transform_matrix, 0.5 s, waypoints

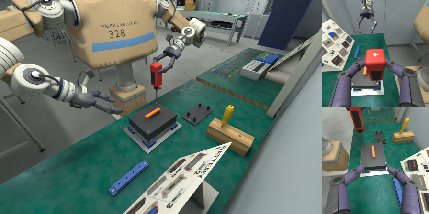R 331 -251 253, 11 76 -64, 99 -14 0, 57, tips 0 -36 146, 0 37 147. L 276 15 292, 0 -89 -46, -100 0 -1, 35, tips 0 27 146, 0 -25 146. Base. Camera 738 -422 578, -55 55 -63, 70 71 2
right matrix: 0.090 0.990 0.106 0.331 0.638 -0.139 0.757 -0.251 0.765 -0.001 -0.644 0.253; gripper: 0.057; thumb: 0.000 -0.036 0.146; index: 0.000 0.037 0.147
left matrix: -0.014 -1.000 0.003 0.276 -0.464 0.004 -0.886 0.015 0.886 -0.014 -0.464 0.292; gripper: 0.035; thumb: 0.000 0.027 0.146; index: 0.000 -0.025 0.146
base: 0.000 0.000 0.000

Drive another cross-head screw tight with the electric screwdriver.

right matrix: 0.090 0.990 0.106 0.332 0.638 -0.139 0.757 -0.251 0.765 -0.001 -0.644 0.252
left matrix: 0.011 -0.999 0.043 0.276 -0.465 -0.043 -0.884 0.015 0.885 -0.010 -0.465 0.301; gripper: 0.020; thumb: 0.000 -0.005 0.132; index: 0.000 0.016 0.126
